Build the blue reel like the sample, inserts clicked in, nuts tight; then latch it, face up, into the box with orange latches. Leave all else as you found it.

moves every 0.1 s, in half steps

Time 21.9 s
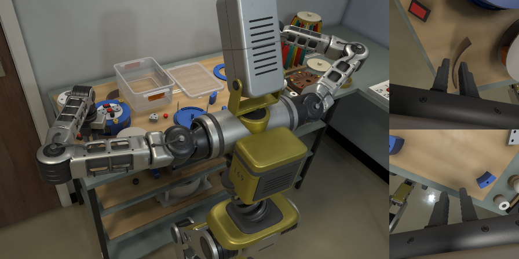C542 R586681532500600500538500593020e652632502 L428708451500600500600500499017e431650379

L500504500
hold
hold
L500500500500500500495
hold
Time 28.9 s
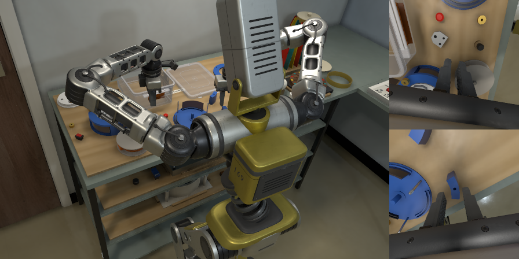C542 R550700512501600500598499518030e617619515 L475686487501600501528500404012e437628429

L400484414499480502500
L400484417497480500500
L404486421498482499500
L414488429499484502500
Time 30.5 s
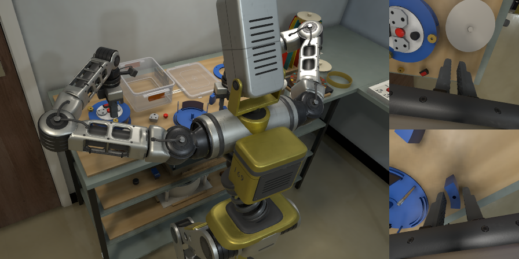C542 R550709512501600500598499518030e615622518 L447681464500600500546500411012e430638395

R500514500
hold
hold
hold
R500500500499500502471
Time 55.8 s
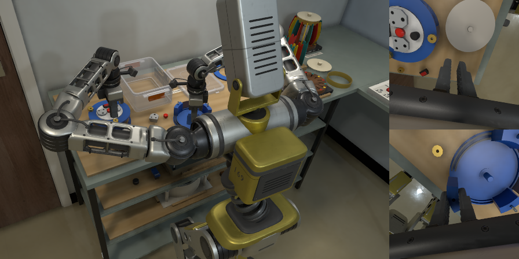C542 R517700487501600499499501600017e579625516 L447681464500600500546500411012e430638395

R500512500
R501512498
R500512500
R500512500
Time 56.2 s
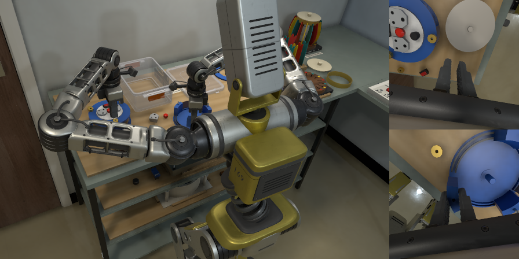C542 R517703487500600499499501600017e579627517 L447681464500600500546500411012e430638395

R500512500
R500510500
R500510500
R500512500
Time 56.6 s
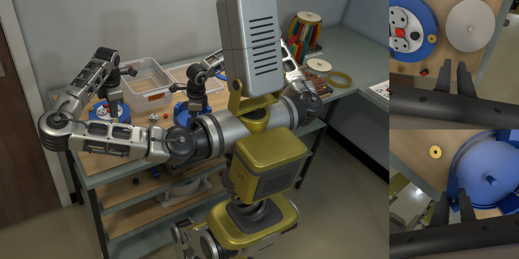C542 R517706487500600499499501600017e578628517 L447681464500600500546500411012e430638395

R500512500
R500512500
R500512500
R500510500
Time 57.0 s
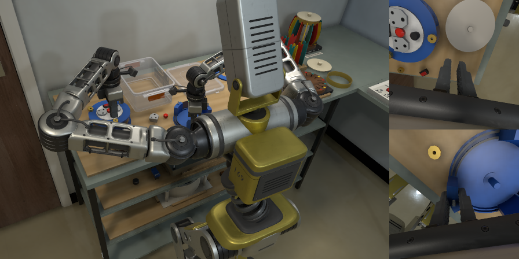C542 R517708487500600499499501600017e578629517 L447681464500600500546500411012e430638395

R500508500
hold
hold
R500500500
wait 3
R500500500500500500510
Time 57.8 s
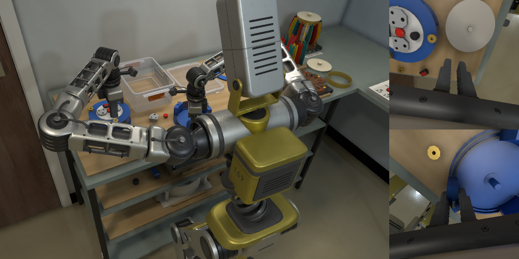C542 R517709487500600499499501600017e578630517 L447681464500600500546500411012e430638395

R500500500500500500509
hold
hold
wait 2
R500488500 L497504513501496498505
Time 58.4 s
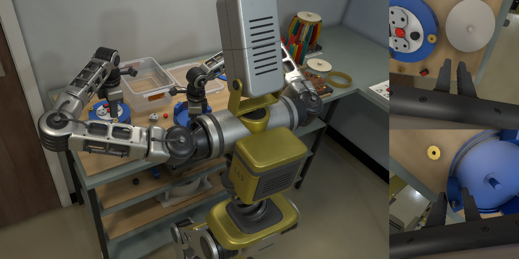C542 R517709487500600499499501600026e578630517 L447681464500600500546500411012e430638395

R502472501 L492508532504490498500
R512444507500504500500 L483514558505482497500
R527424517500510500500 L475520583508476496500
R555432537500520500500 L471526604509470495500
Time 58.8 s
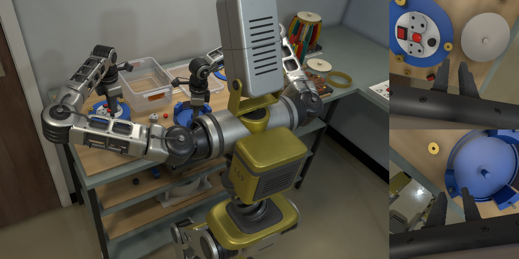C542 R519698489500600499502501600026e583624517 L444684475502600504556502417017e429637403

R583454553500530500500 L470528615511466493500e509492580
R600470564500536500500 L469530619512464492500e514496584
R604476565500538500500 L467530618512464492500e518504588
R604480565500538497500 L466530620512464489500e524514593
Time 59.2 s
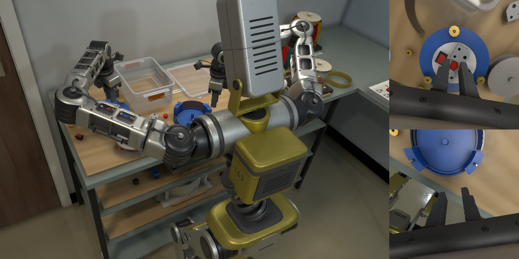C542 R539690501499600500527501596026e608622518 L437691500506599512575504434017e432637421

R603482567500538497500 L466528620512466489500e532520596
R603480567501538498500 L469526609510468490500e537526593
R604480568501538498500 L473524595509472492500e542526584
R604480568501538498500 L481516570508480494500
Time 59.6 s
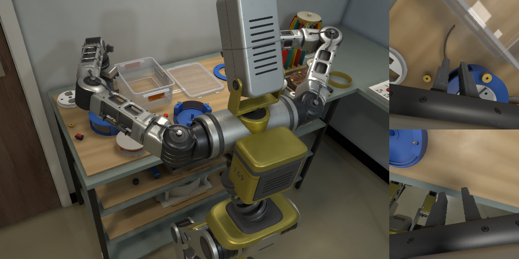C542 R561685516499600500553500585026e633626513 L430696523510597521589501454017e440642441

R603480567501536498500 L487510547505486497500
R597482562501534498500 L492504522
R585484554500530497500e554524467
R562488541500522497500e532514477
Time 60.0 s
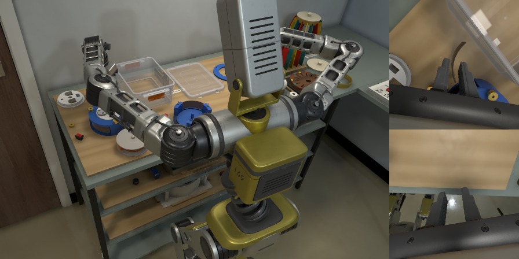C542 R581682528499600500572501569026e649633505 L428698529510597523591500459017e444644447

R538492526501514498500e520508485 L500500500
R517498514501508498500
hold
hold
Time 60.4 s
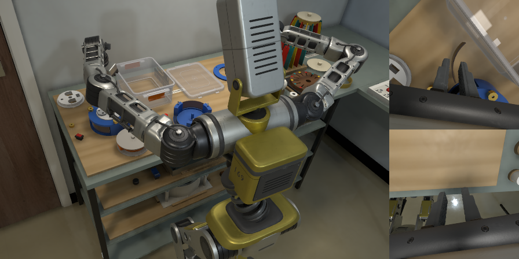C542 R586681532500600500577500564026e652634503 L428698529510597523591500459017e444644447

hold
L500510500
L500524500
L500538500
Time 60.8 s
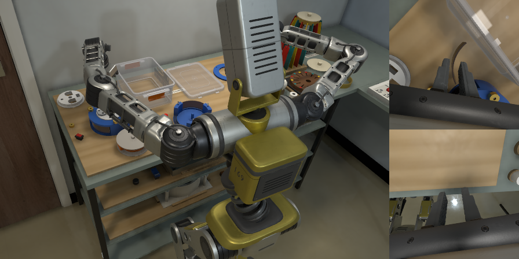C542 R586681532500600500577500564026e652634503 L428701529510597523591500459017e444646447

L500544500
L500538500
L500528500
L500514500
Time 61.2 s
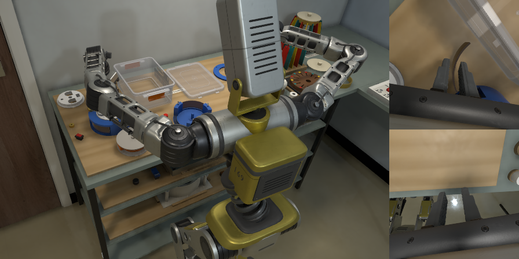C542 R586681532500600500577500564026e652634503 L428708529510597523591500459017e443649447

hold
hold
hold
L500500500500500500495
hold
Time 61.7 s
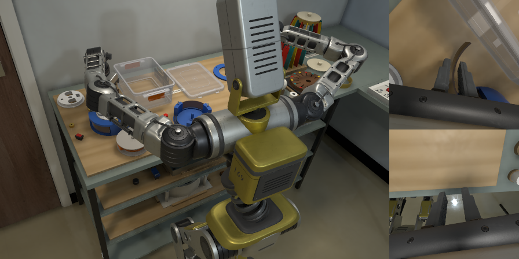C542 R586681532500600500577500564026e652634503 L428709529510597523591500459012e443649447

L500500500500500500495
L500500500500500500497
L500500500500500500497
hold
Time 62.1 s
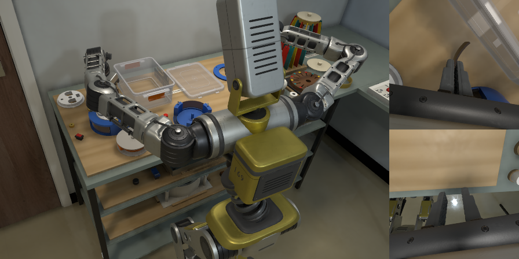C542 R586681532500600500577500564026e652634503 L429709529510597523591500459004e443649447

L500500500500500500497
hold
hold
L500500500500500500504
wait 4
L500484500
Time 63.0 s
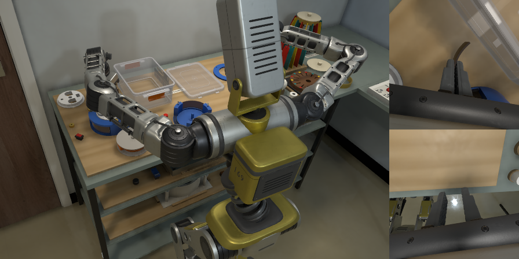C542 R586681532500600500577500564026e652634503 L428709529510597523591500459003e443649447

L500462500
L500428500
L500400500e509450502
L504380498500504500500e515440507
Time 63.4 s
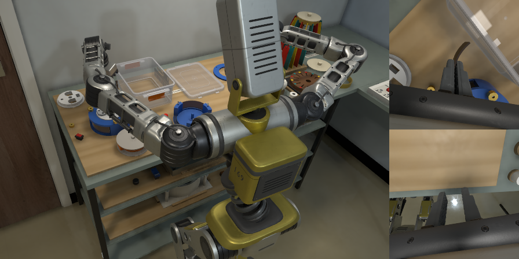C542 R586681532500600500577500564026e652634503 L428695529510597524591501459003e444643447

L514378496499512502500e521444507
L539406488498534509500e509452495
L563444480497554516500e497460479
R500498500 L576476474495566519500
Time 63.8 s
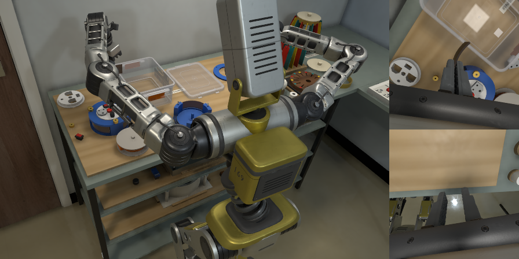C542 R586681532500600500577500564026e652634503 L436675527509598520579506439003e446632445

L579492474495570519500
L581500474494572516500
L581502474494572513500
L580502473493572512500e504488501
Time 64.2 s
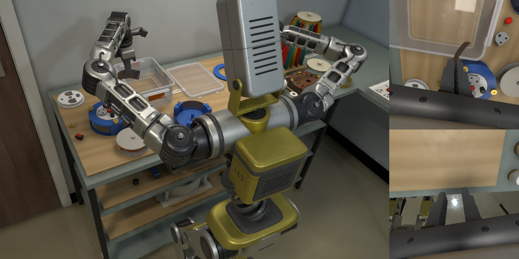C542 R586681532500600500577500564026e652634503 L453674521505599513537510407003e445630443

L581502474493572512500e509486505
L581500474491572511500e514488511
L580500475490572510500e517492517
L579500474491572508500e517492517
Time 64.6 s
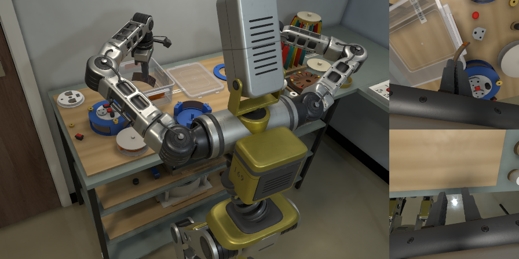C542 R586681532500600500577500564026e652634503 L471674515501600505483505402003e447627445

L580500473489572507500e520492519
L580500473488572505500
L580502475487572503500
L580502475487572503500
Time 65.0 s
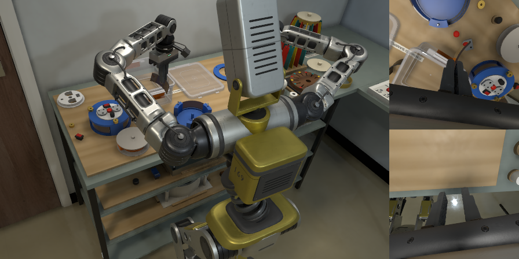C542 R586681532500600500577500564026e652634503 L488674510497600497435496424003e452626450

L580500473486572501500e534496531
L581500474486572499500e539496532
L581500474486572499500e543498533
L580502473484572497500e544504534
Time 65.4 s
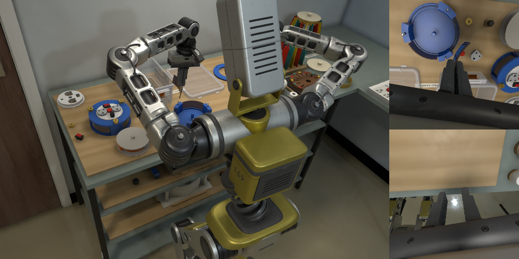C542 R586681532500600500577500564026e652634503 L507674503492599488403490476003e463626459

L579500474484572494500e549506535
R500500500 L580500475482570493500e553496531
L580504475482570493500e559486526
L576520474484566492500
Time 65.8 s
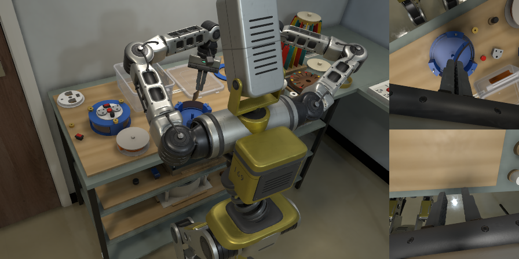C542 R586681532500600500577500564026e652634503 L522674499489598481403494523003e472625464

L566542477485558490500
L539574488489536494500
L514594496e504546517
L501580498e498532509
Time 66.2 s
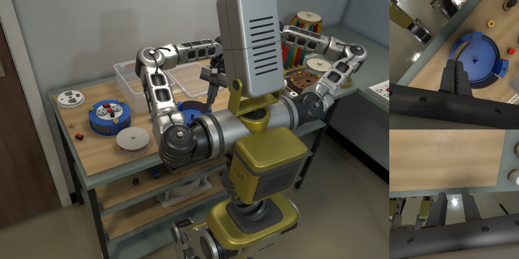C542 R586681532500600500577500564026e652634503 L532689495487596477413500550003e478633469

L500550500
L500524500
hold
hold
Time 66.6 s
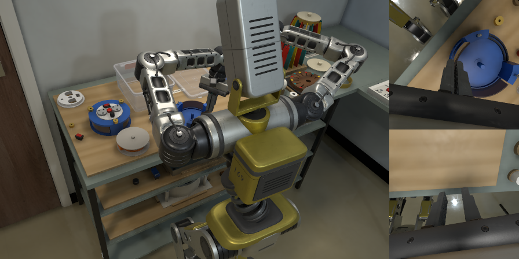C542 R586681532500600500577500564026e652634503 L531696495487597477413500549003e477636470

hold
hold
L499508502500502500500
L497518500498504499500
L498528499
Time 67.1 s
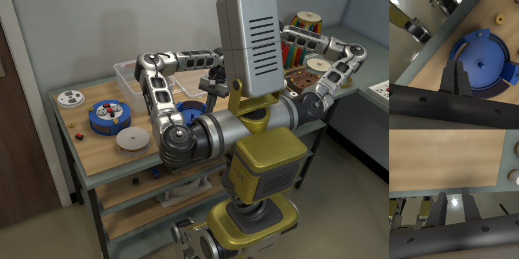C542 R586681532500600500577500564026e652634503 L531698495488596477414501551003e477637470

L500532500
L502530501
L500524500
L500514500
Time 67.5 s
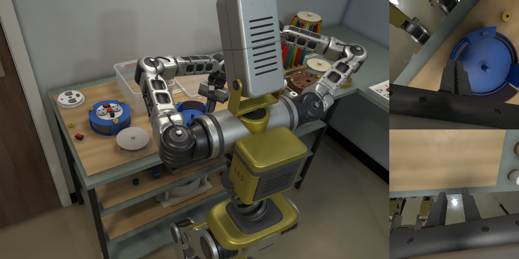C542 R586681532500600500577500564026e652634503 L531704495487596477414501551003e477641471

hold
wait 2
L500502500
L500506500
L500510500
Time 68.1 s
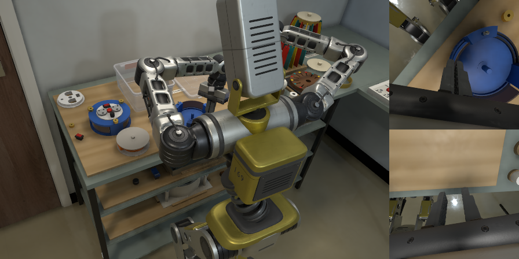C542 R586681532500600500577500564026e652634503 L531705495487596477414501551003e477641471

L500510500
L500510500
L500510500
L500508500
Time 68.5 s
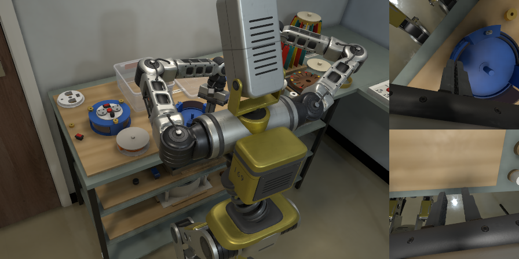C542 R586681532500600500577500564026e652634503 L531707495488596477414501551003e477643471

hold
hold
L500500500500500500510
L500500500500500500509
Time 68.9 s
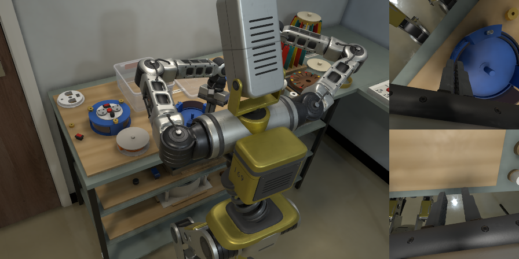C542 R586681532500600500577500564026e652634503 L531707495488597477414501551013e477643471

hold
hold
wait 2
L500482500
L500464500e497476495
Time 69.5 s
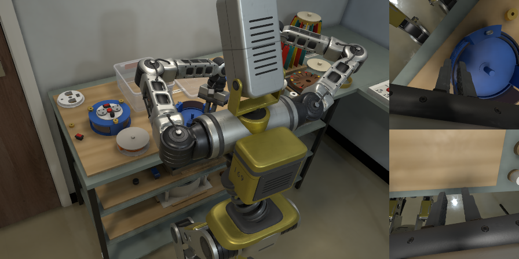C542 R586681532500600500577500564026e652634503 L531706495488596477414501551012e477642471

L500456500e499470494
L500460500
L500474500
hold
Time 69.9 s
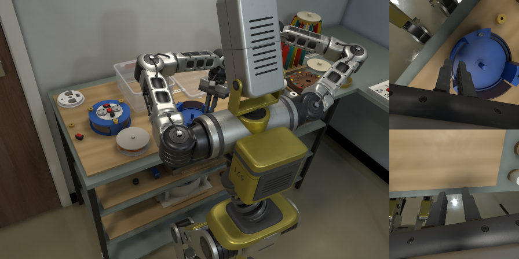C542 R586681532500600500577500564026e652634503 L531698495488597477414501551012e477637470

hold
hold
B500500496
B500500486
B500500471
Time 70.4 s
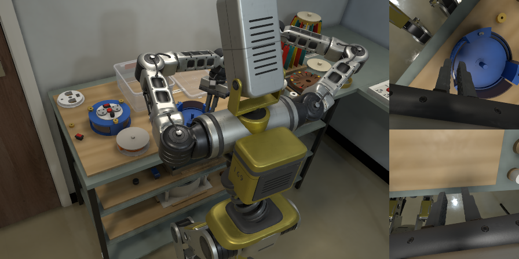C542 R588681532500600500578500563026e653634502 L533698496487597477415501552012e478637471

R503500500 B500500456
L502500501 B500500443
R503500500 B500500435
B500500429
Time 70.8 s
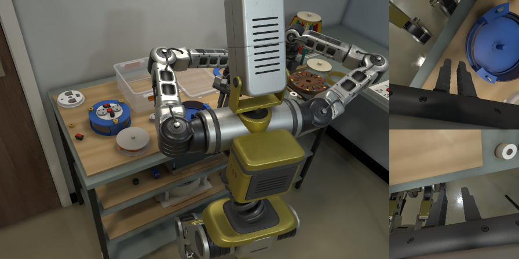C542 R607681525500600500587500550026e666634485 L546698499484597479424501565012e488638483

B500500427
L501500498 B500500429
B500500435
L500500500 B500500444
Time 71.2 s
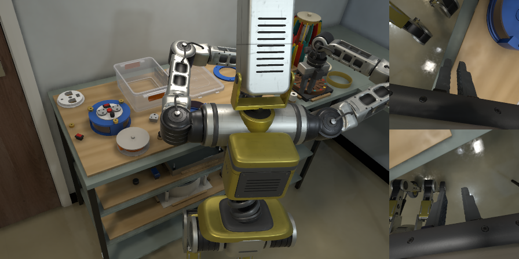C542 R629681513500600500595500531026e678634461 L564698499480596483439501579012e504638496

B500500456
B500500469
R497500500 L497500500 B500500485
R496500502
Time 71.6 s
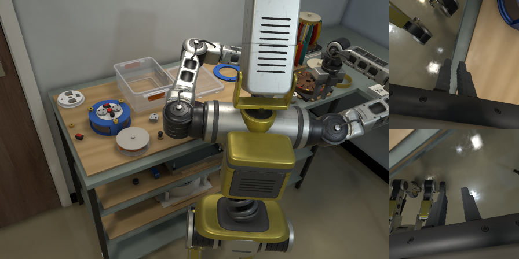C542 R638681505500600500598500521026e682634449 L572698498478596485448501585012e512638501

hold
hold
L500500500
hold
hold
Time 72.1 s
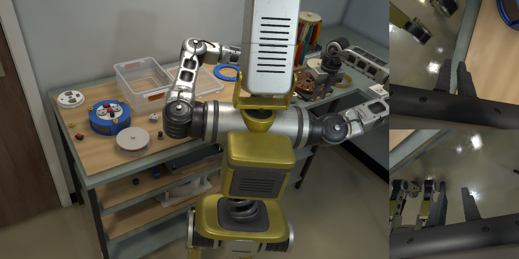C542 R637681505500600500598500521026e682634450 L572698498478597485447501585012e512638501

L491500508504486501505
L479500516507470504500
L470500524510456503500
L465500530512448505500
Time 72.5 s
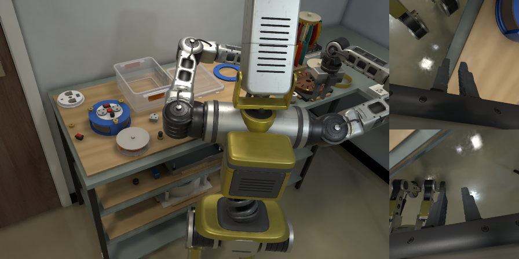C542 R637681505500600500598500521026e682634450 L568698501479597486432496573017e508637501

L459500534516440506500e460484498
L454500537516432506500e457480496
L453500539516430506500e455482494
L453500539515430504500e460488495
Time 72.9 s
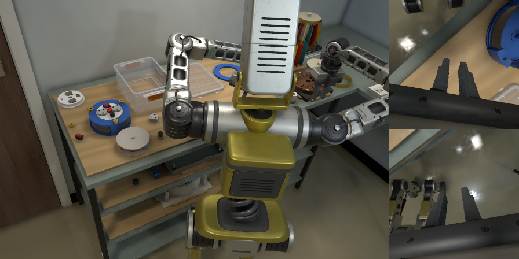C542 R637681505500600500598500521026e682634450 L558698509482598488406487532017e499633501

L455500538515430504500e461488494
L453500539513430506500e462490492
L453500539513430506500e464488491
L453500539515430504500
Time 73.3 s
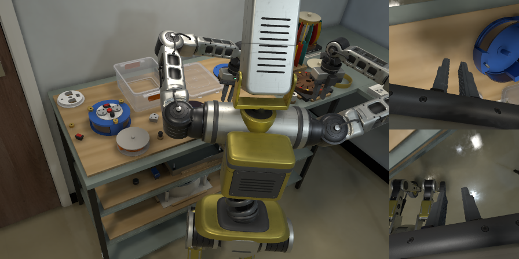C542 R637681505500600500598500521026e682634450 L548698517484598489404482480017e490631499

L453500539515430504500
L454500540513430503500
L454500540512430505500e472492490
L454500537510430503500e475490490
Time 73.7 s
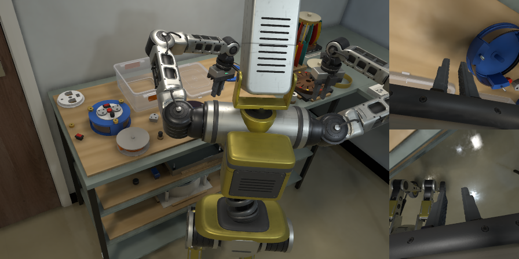C542 R637681505500600500598500521026e682634450 L538698526487599491428484433017e483630497

L454498537512430502500
L453500539512428502500
L453500539510428503500
L454500540510430503500e482494490
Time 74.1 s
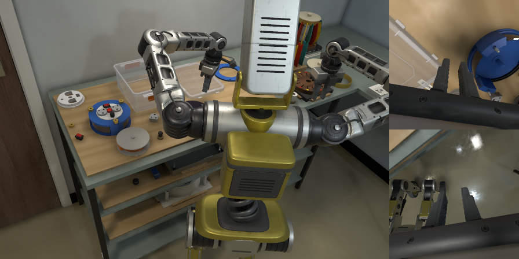C542 R637681505500600500598500521026e682634450 L528698534490599493472490404017e477630495

L453500539510430500500e484494492
L453498539510428500500e482500493
L454500537507428501500e485504496
L453502539507430501500e490502497
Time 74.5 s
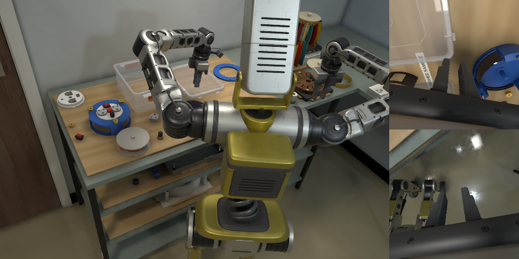C542 R637681505500600500598500521026e682634450 L518698542492600494525496403017e474629493

L454500540507430501500e491502495
L453498539508428499500e493502499
L454500537508428499500e493504499
L454500537506430499500e497504500
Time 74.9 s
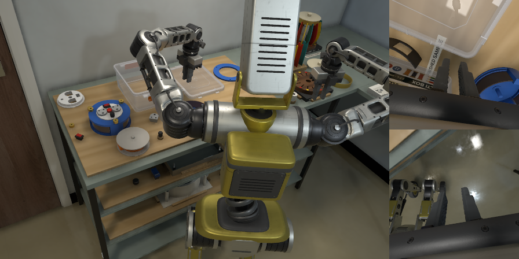C542 R637681505500600500598500521026e682634450 L508698551495600497571501429017e472630493

L455502538506430499500
L454500540506428499500
L453500539504428498500
L454500537504430498500
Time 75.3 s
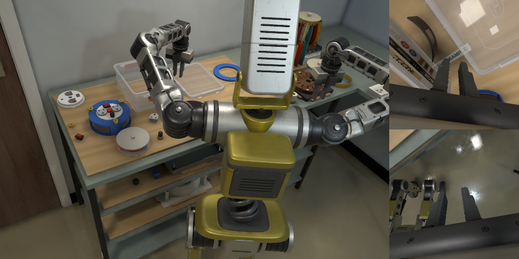C542 R637681505500600500598500521026e682634450 L498698559497600498597502475017e472632494

L458500535504436498500
L460500532504442498500
L468500526503452497500
L476500519501462498500
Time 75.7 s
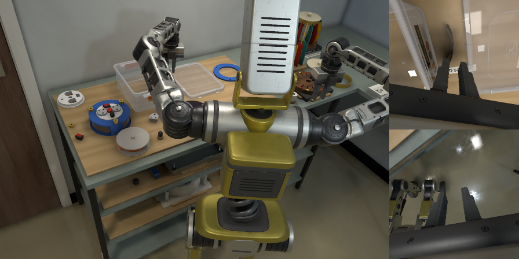C542 R637681505500600500598500521026e682634450 L489698566500600499598500518017e474636496

L487500513502478501500
hold
hold
hold
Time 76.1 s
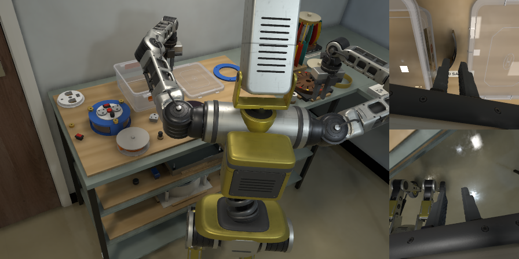C542 R637681505500600500598500521026e682634450 L487698567500600500596500528017e475637496

L500512500
L502524501501502498500
L502538501
L500542500
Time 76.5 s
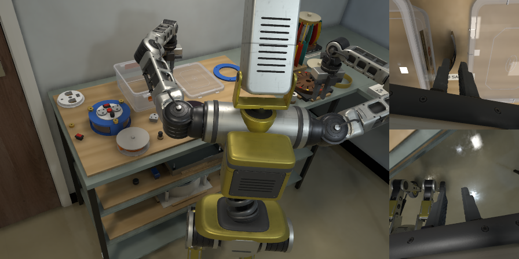C542 R637681505500600500598500521026e682634450 L488703567500600500596500527017e475639497

L500538500
L500528500
L502514501
hold
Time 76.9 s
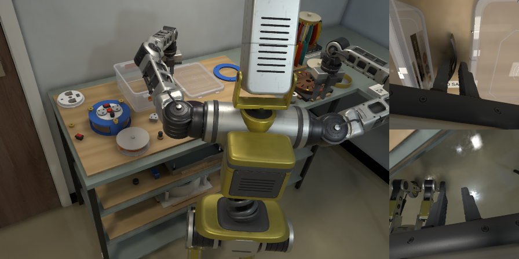C542 R637681505500600500598500521026e682634450 L488709567500600500596500527017e474642497

L500500500
hold
L500500500500502500495
hold
